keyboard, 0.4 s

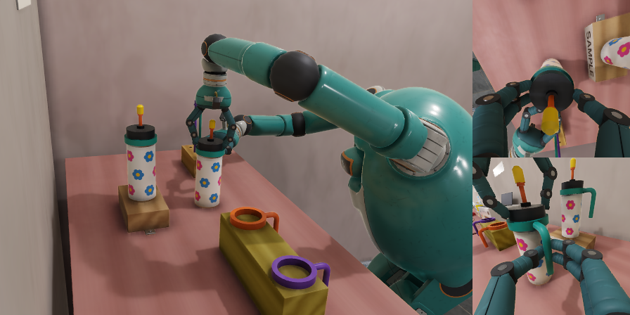R -61 404 1130, -42 11 -90, -91 1 42, 5, tips 0 -16 145, 12 5 144, -12 6 145. L -48 341 1054, -3 100 1, -100 -2 -9, 59, tips 0 40 145, 12 -36 147, -12 -36 147. Base. Camera 527, 2 34 94, 100 -5 0

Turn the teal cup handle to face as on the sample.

R> d3 s1 x5 L> a4 s1 q2 j1 x15
